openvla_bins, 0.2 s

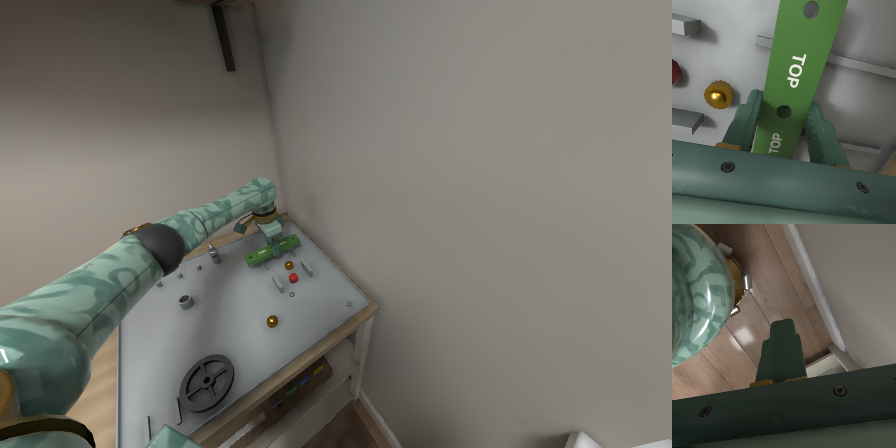R 304 808 507, 11 67 73, 91 -36 19, 0. L -208 79 751, 0 79 61, -59 -49 64, 40. Base. Head 20 38. Camera 1415, 0 -79 -61

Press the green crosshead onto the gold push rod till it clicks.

128 128 128 128 128 128 0 128 127 127 128 128 128 69 128 128 128 128 128
